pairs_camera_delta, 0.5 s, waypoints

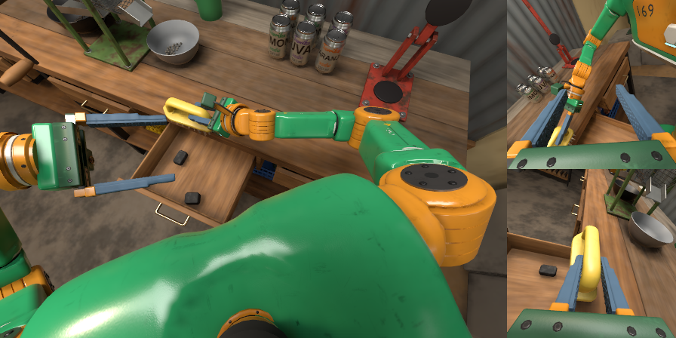R -152 -152 518, -74 -29 60, 42 -90 8, 27. L -141 -31 302, 90 -13 41, 17 98 -6, 80. Camera 496, 0 -36 -93

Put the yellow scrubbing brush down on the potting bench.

R: position x=+13 y=-33 z=+0 rotation rx=+0.1 ry=-0.3 rz=+0.3 grip=-27 | L: position x=+0 y=+0 z=+0 rotation rx=+0.1 ry=+0.0 rz=+0.0
